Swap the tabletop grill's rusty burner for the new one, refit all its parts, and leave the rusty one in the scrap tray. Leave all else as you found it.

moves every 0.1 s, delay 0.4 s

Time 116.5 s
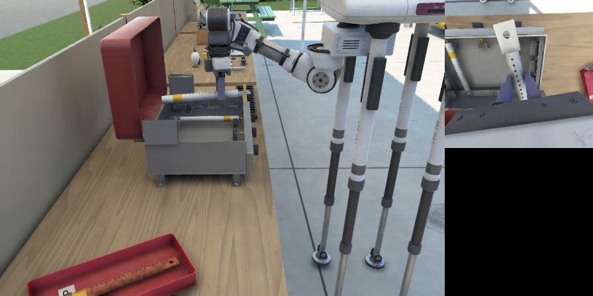C527 R495601534500600500513500401023e511566619

R490505512499529500500
R490506512500529500500
R491506511500529500500
R491506511500529500500e501505508
R491505511500529500500e499508508
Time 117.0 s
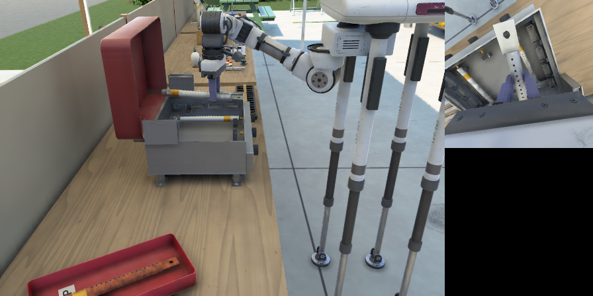C527 R491604540500600500466500406023e514564625

R490505511500529500500
R490505512500529501500
R491505512500529501500e503502508
R491506511500529500500e499510507
R490507511500530500500e500507506
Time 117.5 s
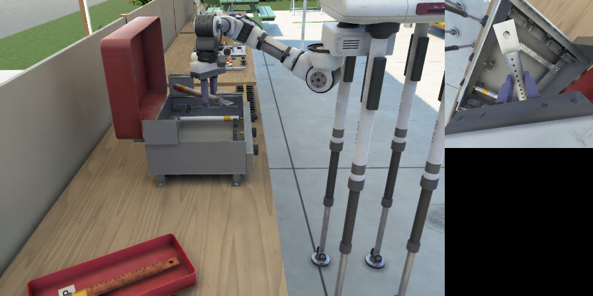C527 R485607546501600500421500439023e516564630

R490506511500530500500
R491505512500529500500
R491505512500529500500e504499506
R490505512501529500500e499509506
R490506511501529500500e499509506
